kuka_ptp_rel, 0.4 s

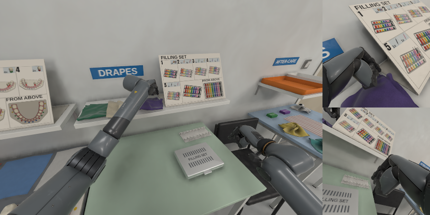R joints -12 49 6 128 31 -37 32, 567 -343 1040, 56 20 -80, 82 -3 57, 0, tips 24 43 81, 23 47 124, 6 44 75, -13 40 67. L joints 64 14 -18 67 26 -55 28, 817 32 1164, 38 -36 -86, -89 12 -44, 0, tips 23 -44 81, 24 -47 124, 6 -44 75, -13 -40 67. Torso joints 672. Base. Head 0 30. Camera 141 0 1452, 87 0 -50, 0 -100 0

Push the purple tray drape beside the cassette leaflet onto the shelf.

L: PTP_REL {A1 1.46, A2 -0.65, A3 -0.43, A4 -2.59, A5 1.21, A6 0.30, A7 -1.02}
